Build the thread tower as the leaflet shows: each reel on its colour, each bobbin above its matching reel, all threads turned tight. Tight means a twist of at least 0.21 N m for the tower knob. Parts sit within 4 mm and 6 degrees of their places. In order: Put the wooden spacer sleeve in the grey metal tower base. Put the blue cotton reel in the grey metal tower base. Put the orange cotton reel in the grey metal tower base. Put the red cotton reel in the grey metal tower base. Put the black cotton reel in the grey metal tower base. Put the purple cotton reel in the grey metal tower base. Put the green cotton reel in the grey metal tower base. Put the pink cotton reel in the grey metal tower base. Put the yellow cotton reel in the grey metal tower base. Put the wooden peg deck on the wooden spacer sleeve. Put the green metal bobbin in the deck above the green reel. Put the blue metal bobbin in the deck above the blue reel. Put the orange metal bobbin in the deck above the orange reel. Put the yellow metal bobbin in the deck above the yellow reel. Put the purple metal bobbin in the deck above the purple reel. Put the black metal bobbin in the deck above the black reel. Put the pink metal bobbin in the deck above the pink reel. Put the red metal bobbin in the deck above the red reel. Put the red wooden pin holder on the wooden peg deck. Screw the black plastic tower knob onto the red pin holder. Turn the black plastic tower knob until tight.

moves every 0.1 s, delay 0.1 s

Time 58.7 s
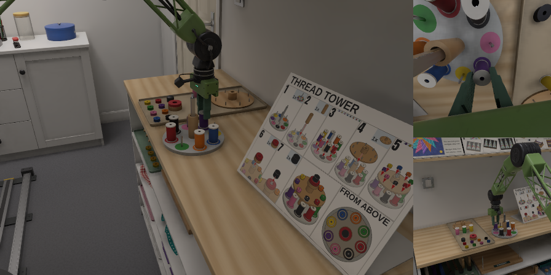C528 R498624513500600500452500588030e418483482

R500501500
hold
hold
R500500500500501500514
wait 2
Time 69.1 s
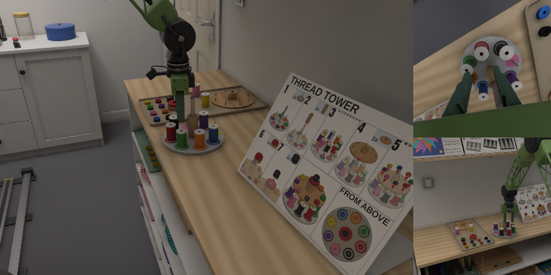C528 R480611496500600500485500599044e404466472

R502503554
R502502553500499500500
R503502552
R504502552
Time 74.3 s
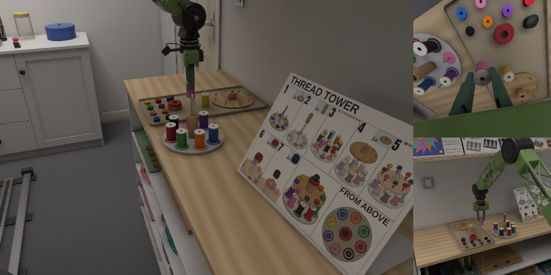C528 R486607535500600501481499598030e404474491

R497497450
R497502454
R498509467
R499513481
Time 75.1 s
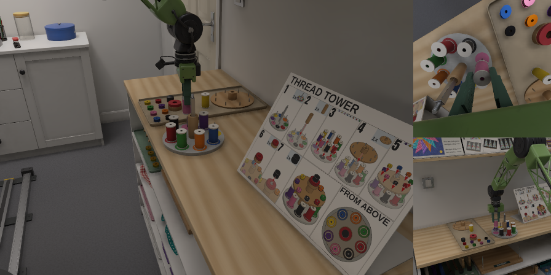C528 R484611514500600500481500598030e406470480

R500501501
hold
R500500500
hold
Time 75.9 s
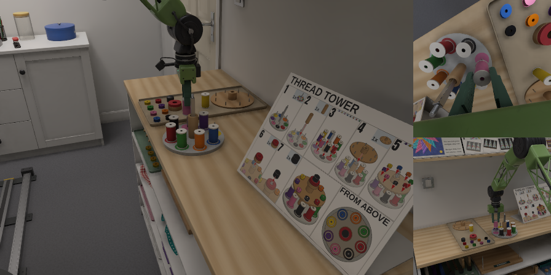C528 R484613514500600500481500598030e406471481

R500508500
R500510500
R500514500
R500517500
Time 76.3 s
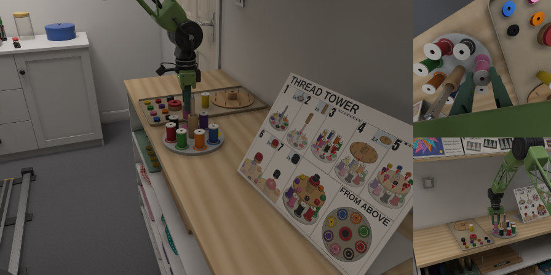C528 R484618514500600500481500598030e409474482

R500518500
R500514500
R500509500
hold
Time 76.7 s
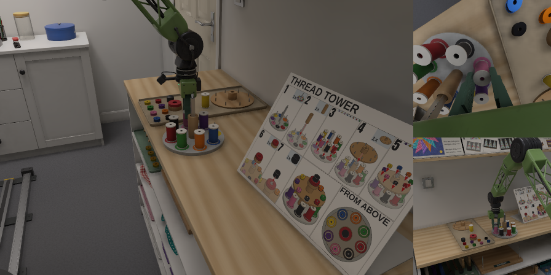C528 R484624514500600500481500598030e411477483

hold
hold
R500500500500500500514
hold
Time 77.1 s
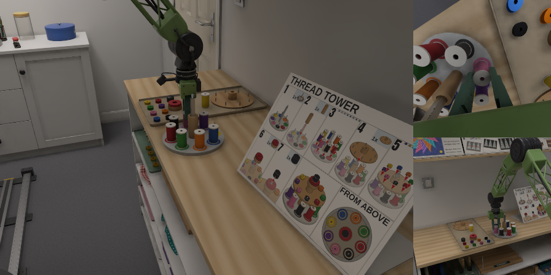C528 R484624514500600500481500598034e411477483

hold
hold
R500497500
R500490500
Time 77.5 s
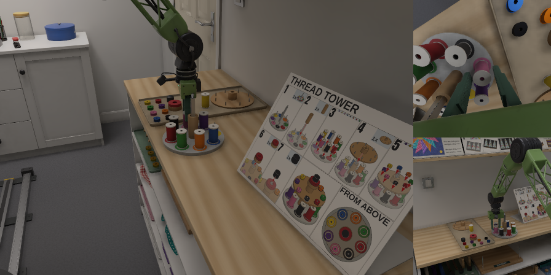C528 R484624514500600500481500598044e411477483

R500482502
R502476507
R505479518
R510488531
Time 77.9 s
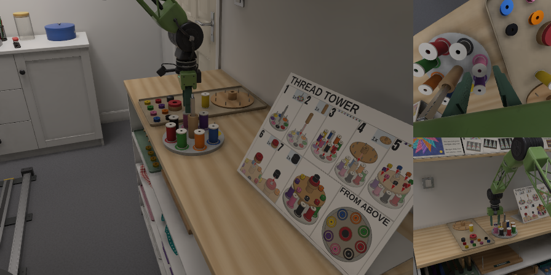C528 R485615518500600500481500598044e408473483

R513496541
R515500547
R516501550
R516502550
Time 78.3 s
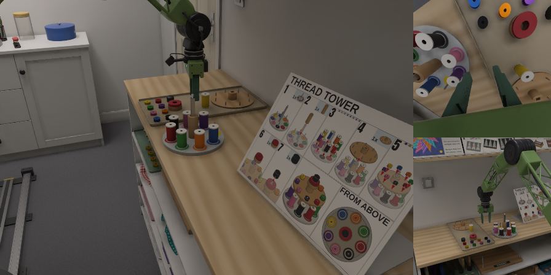C528 R491614538500600500481500598044e410481494

R515502548
R514501546
R512502538
R508505526
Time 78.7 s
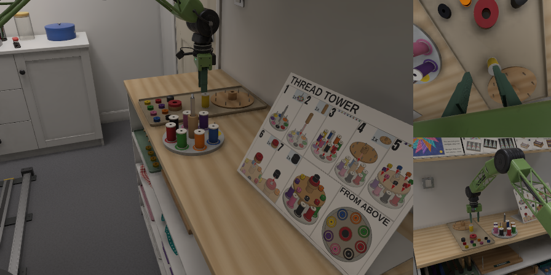C528 R497615557500600500481500598044e413491506

R505506514
R502506506
R500504501
hold
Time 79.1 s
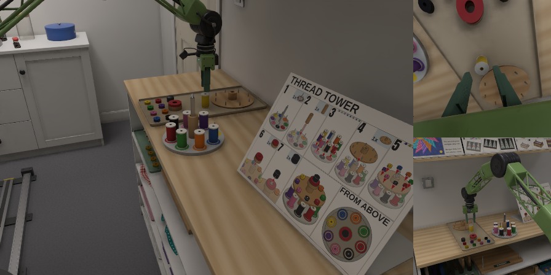C528 R499617561500600500481500598044e415495508

hold
hold
R500505500
R499512499
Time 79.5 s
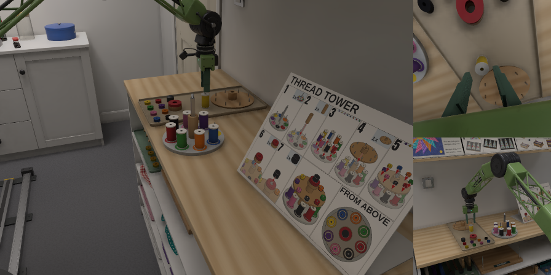C528 R499618561500600500481500598044e415495508

R500518499
R500519500
R500515500
R500509500
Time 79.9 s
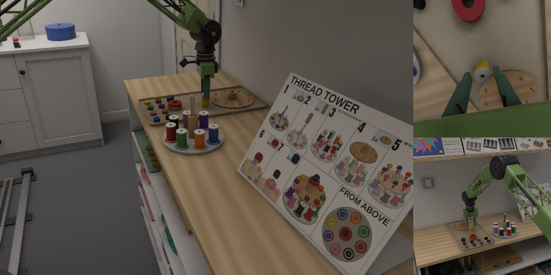C528 R499625560500600500481500598044e417498509

R500503500
hold
R500500500500500500460
R500500500500500500460
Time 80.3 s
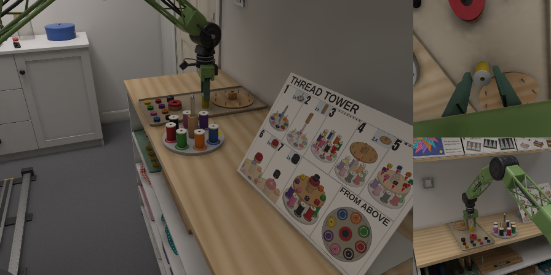C528 R499626560500600500481500598042e417499509

R500500500500500500460
R500500500500500500469
R500500500
hold
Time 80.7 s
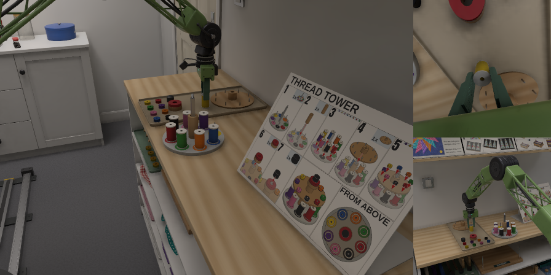C528 R499626560500600500481500598030e417499509

R500498500
R501493499
R502486495500501500500
R505480482500502500500
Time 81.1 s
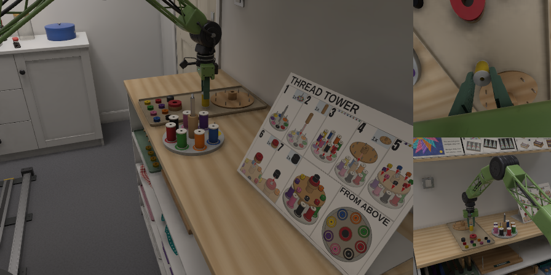C528 R499623560500600500482500598030e417497508

R509479467500503500500
R512482456500505500500
R513486451500506500500
R513488449499506500500
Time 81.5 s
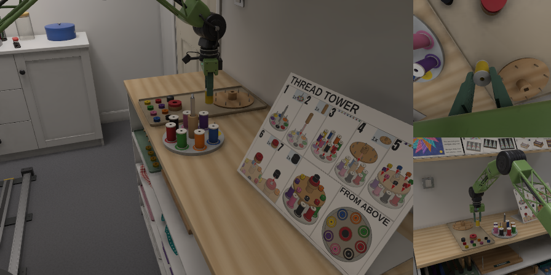C528 R504615542500600500489500599030e417490497

R512489448499505501500
R510488448500505501500
R508489447500506500500
R503491448500506500500
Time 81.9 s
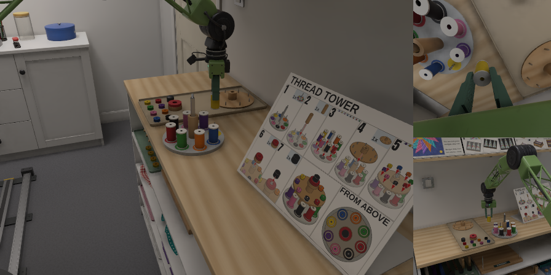C528 R508611519500600500497500600030e419484483

R500493452499505500500
R497499465499504500500
R495505479
R497507490
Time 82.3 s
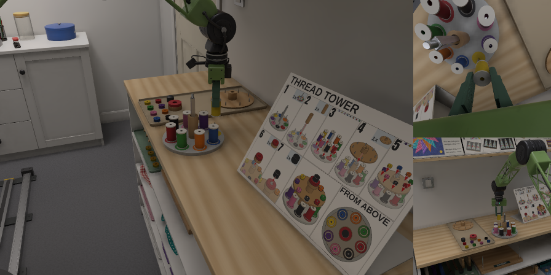C528 R507610504500600500503500600030e418480474

R499505496
R500504500
hold
hold
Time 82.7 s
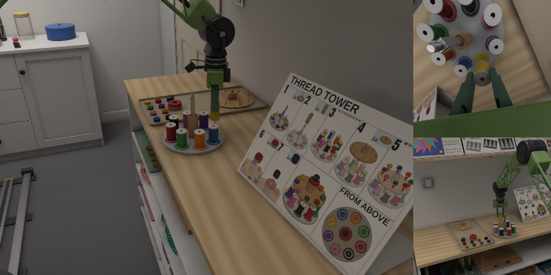C528 R507612503500600500503500600030e418480474

hold
R500504500
R499507500
R499508501
R500508501
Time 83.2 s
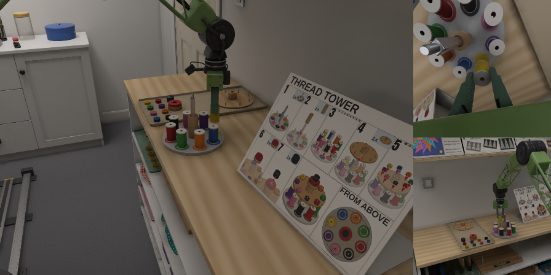C528 R506614503500600500503500600030e419481474

R501511500
R500515499
R500518500
R500518500
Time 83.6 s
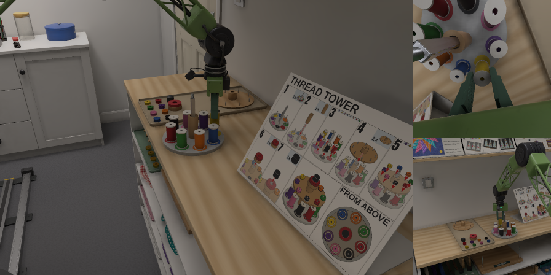C528 R507620503500600500503500600030e422484475

R500514500
R499508500
hold
R500501500
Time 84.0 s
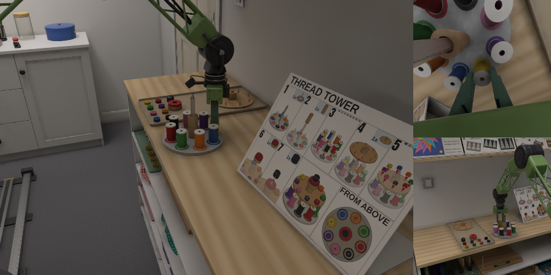C528 R507624503500600500503500600030e423486475

hold
hold
R500500500500501500514
hold
hold
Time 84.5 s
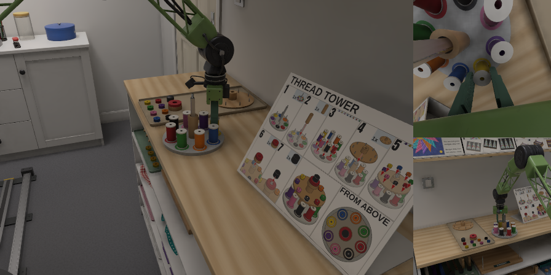C528 R507624503500600500504500600042e423486475

hold
R500496500
R500488500
R501480503
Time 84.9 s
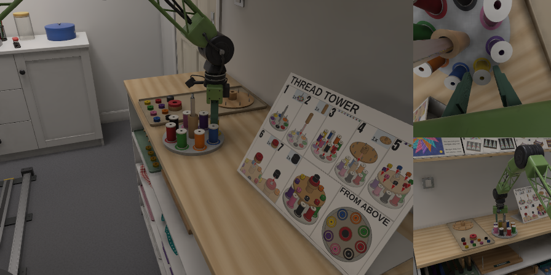C528 R507622503500600500504500600044e422485475

R502474508
R505476519
R508484532
R511495544500500500508
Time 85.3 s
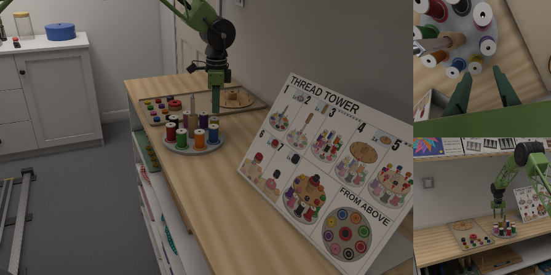C528 R509612511500600500504500600044e420484479

R512502551
R513504554
R514507555
R514507554
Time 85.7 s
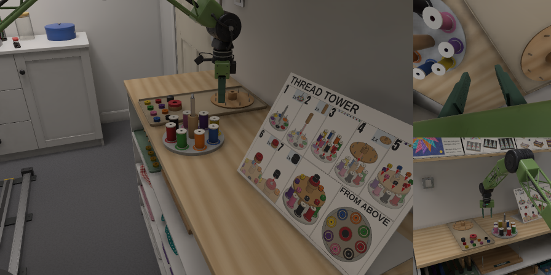C528 R514614534500600499504501600052e423494492

R513506554
R513506554
R514506555
R514507553
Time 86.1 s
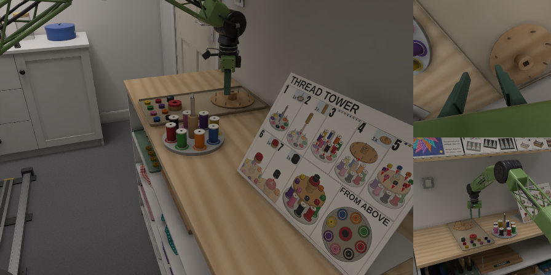C528 R520616558500600499504501600052e427510506

R513507552
R511507544
R508509533
R505508519
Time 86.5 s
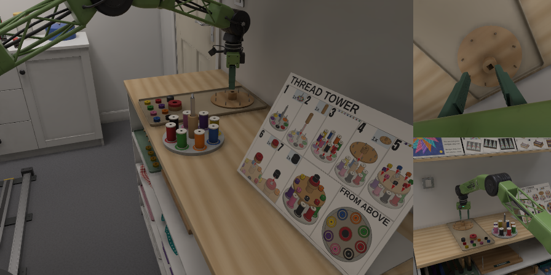C528 R525619577500600499504501600052e430527518

R502507508
R501504502
R500502500
hold
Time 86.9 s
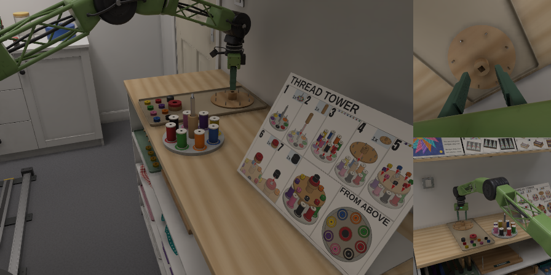C528 R526622579500600500504500600052e431530519

hold
hold
hold
R500507499
R500514499
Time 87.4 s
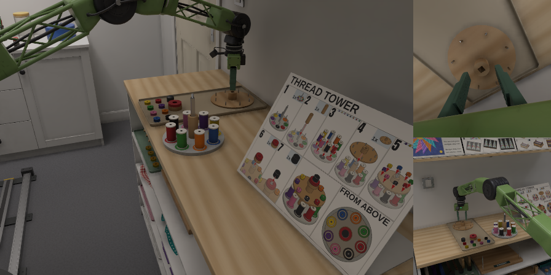C528 R525622579500600500504500600052e431530519

R500520499500499500500
R500521500
R500518500
R500512500
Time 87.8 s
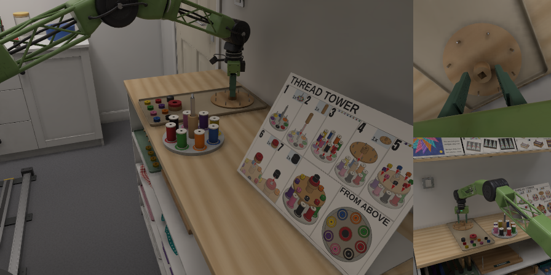C528 R525630578500600500503500600052e432534519

R500505500
hold
hold
R500500500500500500460
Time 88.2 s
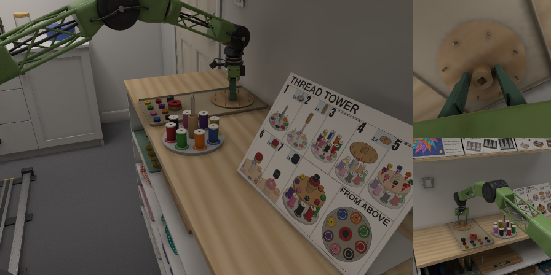C528 R525632578500600500503500600052e432534520

R500500500500500500460
R500500500500500500460
R500500500500500500460
R500500500500500500490
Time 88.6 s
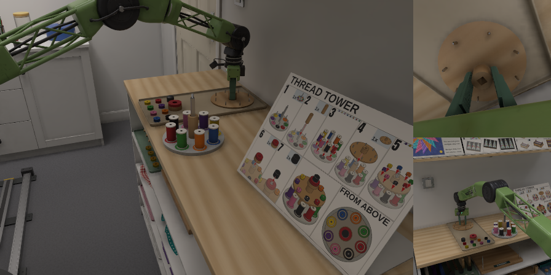C528 R525632578500600500503500600035e432534520

R500500500500500500490
R500496499500500500490
R499490497
R496481490
